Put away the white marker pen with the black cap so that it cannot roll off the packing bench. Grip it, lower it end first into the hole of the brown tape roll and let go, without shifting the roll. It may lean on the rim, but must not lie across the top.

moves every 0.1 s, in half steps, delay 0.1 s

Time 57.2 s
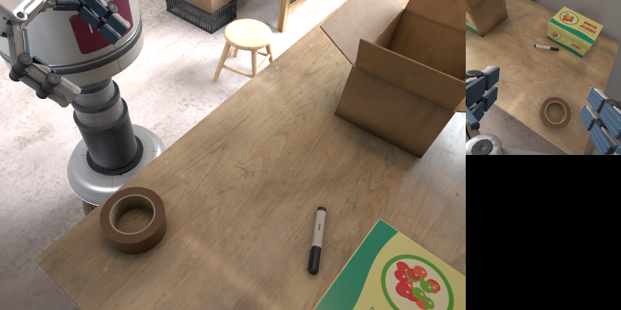C553 R457582349572567482470506405120e411466397

hold
R512500499502502500500
R529500495504504500500
R553502492506506501500
R576502489510508501500
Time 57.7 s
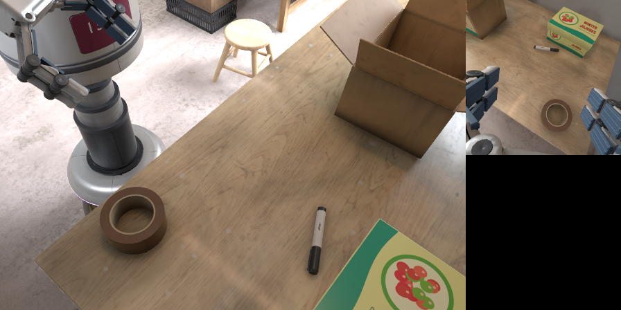C553 R463582348572567481468508406120e414466397

R592504487512512501500
R603506484512514501500
R607510485514516504500
R609512485514518504491
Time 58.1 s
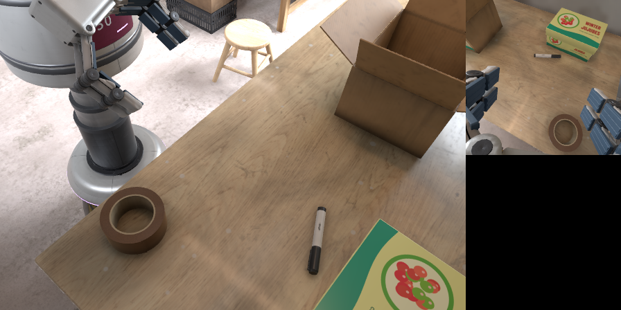C553 R483584345569570481459516410120e426468396

R609518485514520504500
R609522485512522503481
R605528484512524503500
R603534484511526505482
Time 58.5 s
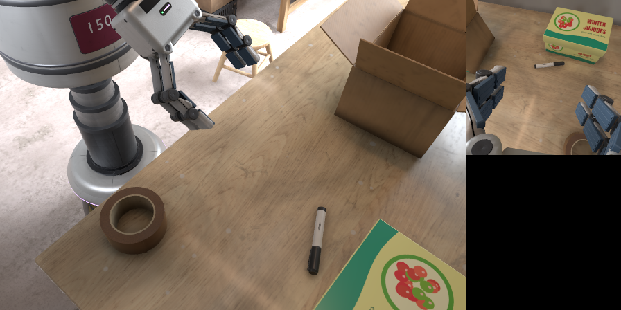C553 R507589342563575478444523421099e440473396

R598542486511528509500
R596548485508532513481
R590558485502538516500
R587566482496544520481
